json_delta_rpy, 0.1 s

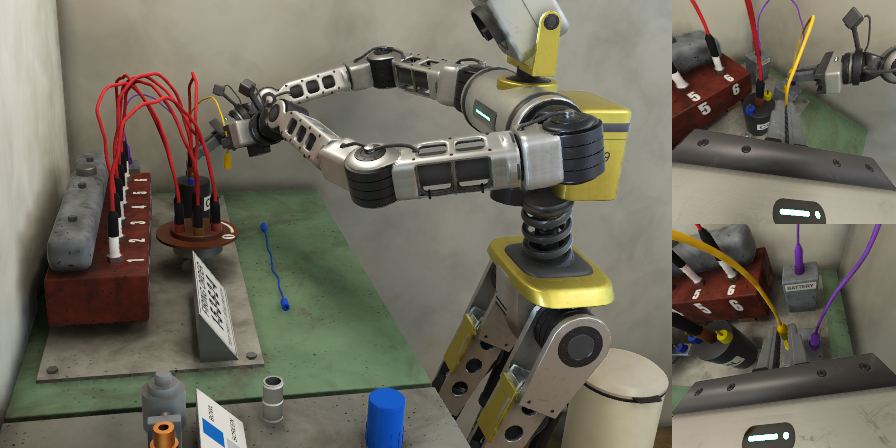R 628 -431 130, 80 20 -56, 24 -97 0, 12. L 550 -270 202, 51 -75 -41, -83 -56 0, 2. Base. Camera 571 1270 608, -15 -92 -35, -99 14 4

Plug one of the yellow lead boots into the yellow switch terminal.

{"right": {"grip": 0.00}, "left": {"grip": 0.00}}
